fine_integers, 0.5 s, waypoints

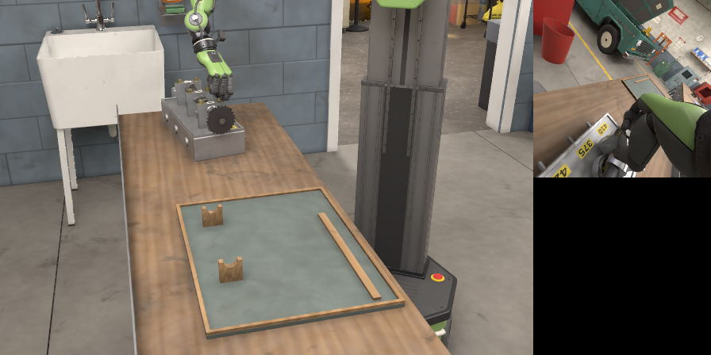R 390 -431 1003, 9 -5 -99, 53 85 0, 1, tips 17 35 106, 19 59 109, 6 44 65, -10 41 57. Base. Camera 1910 306 1562, -84 -33 -43, -36 93 -1
39027,-43071,100288,8457,29215,-414,138,1733,3471,10611,1867,5863,10865,649,4357,6470,-980,4144,5707,0,0,0

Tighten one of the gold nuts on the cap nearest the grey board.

38980,-43255,100277,11557,29041,-165,0,1976,5168,9643,2263,3954,9562,649,4498,6284,-981,4266,5598,11,-1,-1
